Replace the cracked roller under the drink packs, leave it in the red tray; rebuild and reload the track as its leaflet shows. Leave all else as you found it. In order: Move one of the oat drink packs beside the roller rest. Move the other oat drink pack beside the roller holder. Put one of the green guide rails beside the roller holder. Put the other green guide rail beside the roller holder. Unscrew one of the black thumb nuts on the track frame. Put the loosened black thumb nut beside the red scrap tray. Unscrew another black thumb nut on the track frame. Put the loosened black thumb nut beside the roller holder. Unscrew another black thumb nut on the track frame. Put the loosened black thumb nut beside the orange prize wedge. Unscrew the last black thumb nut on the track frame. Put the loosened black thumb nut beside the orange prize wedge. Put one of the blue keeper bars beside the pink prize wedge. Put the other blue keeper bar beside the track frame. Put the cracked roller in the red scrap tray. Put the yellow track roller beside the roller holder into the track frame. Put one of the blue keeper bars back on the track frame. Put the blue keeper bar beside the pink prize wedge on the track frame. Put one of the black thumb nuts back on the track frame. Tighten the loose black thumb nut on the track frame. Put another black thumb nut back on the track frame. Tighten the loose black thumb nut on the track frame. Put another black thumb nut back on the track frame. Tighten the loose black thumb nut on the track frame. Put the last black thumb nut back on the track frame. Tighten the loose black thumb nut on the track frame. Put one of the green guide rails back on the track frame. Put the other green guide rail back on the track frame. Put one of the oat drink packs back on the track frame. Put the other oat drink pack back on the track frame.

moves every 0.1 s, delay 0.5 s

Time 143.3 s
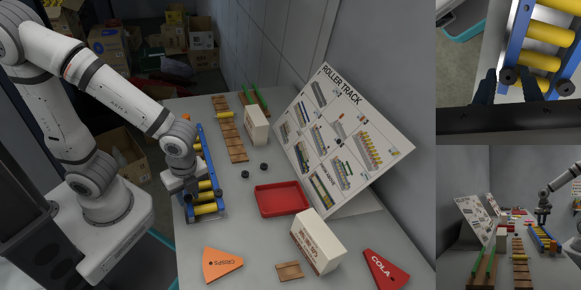C544 R479661358500600500593500536033e404551376

R500499500500552500500
R500499500500552500500
R500500500500548500500
R500500500500530500500
R500500500500511500500
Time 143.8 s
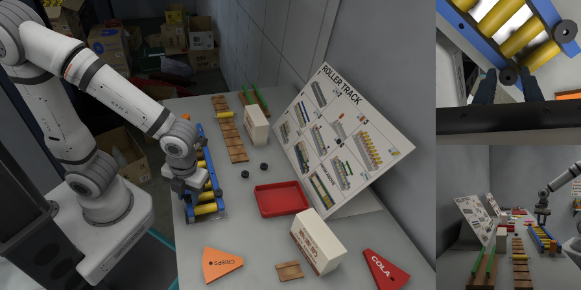C544 R479661358500600500582500442033e404551376

R500500500
hold
R500500500500499500481
hold
hold
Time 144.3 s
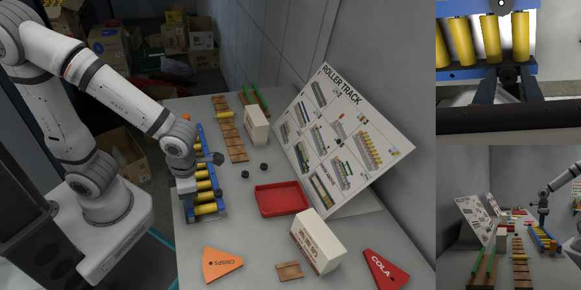C544 R479661358500600500520500402033e404551376

hold
R500500500500496500500
R500500500500477500500
R500500500500456500500
R500500500499447500500
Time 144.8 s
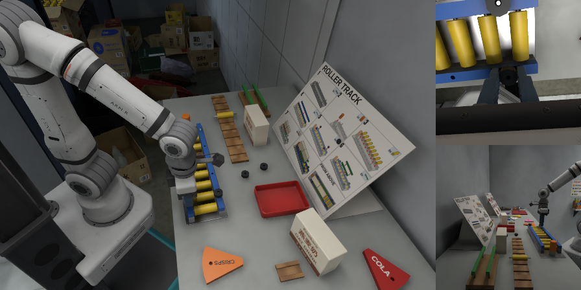C544 R479661358500600500520500402024e404551376

R500500500499445500500
R500500500499444500500
R500500500499444500500
R500500500499445500500
R501500500500445499500
